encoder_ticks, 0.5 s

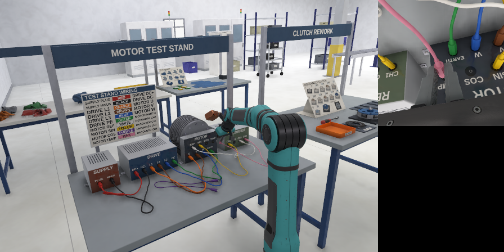R joints 22 -1 106 17 44 -31, 724 -215 120, 55 0 -84, 0 100 0, 12. Base. Camera -438 643 735, 82 -46 -33, -51 -86 -5
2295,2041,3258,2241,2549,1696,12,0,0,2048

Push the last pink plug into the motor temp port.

2282,2063,3253,2228,2526,1720,0,0,0,2048
